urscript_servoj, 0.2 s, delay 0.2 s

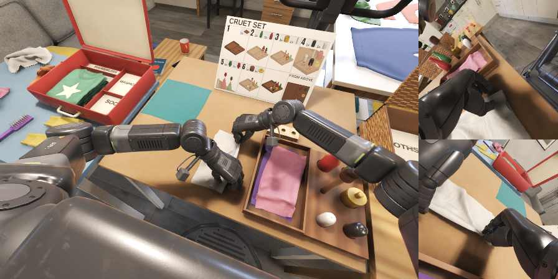R joints 65 17 -83 74 92 -50 -43, 474 54 27, 0 6 -100, 3 100 6, 0, tips 14 42 125, 22 52 126, 3 50 127, -13 47 122, -28 49 109. L joints 43 44 -71 118 72 -57 -34, 295 56 22, 0 -2 -100, 10 100 -2, 24, tips 15 -27 124, 21 -67 125, 4 -67 126, -12 -68 122, -28 -69 110. Torso joints 291. Base. Head 20 54. Camera 80 26 609, 51 20 -84, 34 -94 -1
servoj([1.1368, 0.3002, -1.4400, 1.2874, 1.6081, -0.8655, -0.7586]) # right
rq_move(255) # right
set_thumb([0.014, 0.042, 0.125]) # right
set_index([0.022, 0.052, 0.126]) # right
set_middle([0.003, 0.050, 0.127]) # right
set_ring([-0.013, 0.047, 0.122]) # right
set_little([-0.028, 0.049, 0.109]) # right
servoj([0.7547, 0.7639, -1.2386, 2.0529, 1.2624, -0.9947, -0.5893]) # left
rq_move(190) # left
set_thumb([0.015, -0.027, 0.124]) # left
set_index([0.021, -0.067, 0.125]) # left
set_middle([0.004, -0.067, 0.126]) # left
set_ring([-0.012, -0.068, 0.122]) # left
set_little([-0.028, -0.069, 0.110]) # left
set_torso([0.291])
set_base([0.000, 0.000, 0.0000])
set_head([0.3506, 0.9481])

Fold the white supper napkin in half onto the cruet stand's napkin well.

servoj([1.1367, 0.3000, -1.4399, 1.2864, 1.6085, -0.8657, -0.7597]) # right
set_thumb([0.018, 0.065, 0.116]) # right
set_index([0.020, 0.039, 0.121]) # right
set_middle([0.005, 0.041, 0.123]) # right
set_little([-0.027, 0.049, 0.109]) # right
servoj([0.7501, 0.7552, -1.2466, 2.0352, 1.2669, -0.9913, -0.6149]) # left
rq_move(186) # left
set_base([0.000, 0.000, -0.0001])
set_head([0.3483, 0.9481])
